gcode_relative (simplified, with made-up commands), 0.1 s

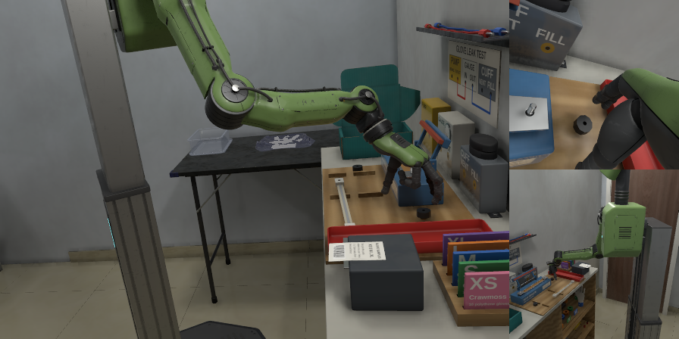R 438 -497 924, 0 -2 -100, 43 -90 2, 96, tips 15 -12 123, 23 102 125, 6 103 126, -10 40 66. Base. Camera -188 -1217 1317, 34 89 -31, 91 -39 -12

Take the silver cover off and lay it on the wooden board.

G91 G1 X1.0 Y3.8 Z4.4 A0.0 B0.0 C0.5 S96.0
M100 (thumb) 0.0 4.2 0.2
M100 (index) 0.3 -5.1 0.8
M100 (middle) 0.0 -6.3 0.1
